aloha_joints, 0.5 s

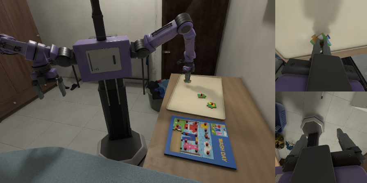R joints 155 63 42 127 86 104 -161, 381 -248 295, 0 0 -100, 0 -100 0, 94. L joints 147 49 -92 110 74 -46 -101, -15 633 71, 0 1 -100, 56 -83 -1, 11. Torso joints 751. Base. Camera 1068 89 649, -86 9 -50, 15 99 -7
[2.570, 0.860, -1.608, 1.919, 1.294, -0.804, -1.761, 0.12, 2.711, 1.093, 0.730, 2.223, 1.493, 1.810, -2.805, 1.00, 0.751, 0.000, 0.000, 0.000]

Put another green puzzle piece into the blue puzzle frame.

[2.469, 0.500, -1.243, 2.240, 1.349, -0.619, -1.291, 0.00, 2.711, 1.095, 0.729, 2.223, 1.492, 1.809, -2.806, 1.00, 0.751, 0.000, 0.000, 0.000]
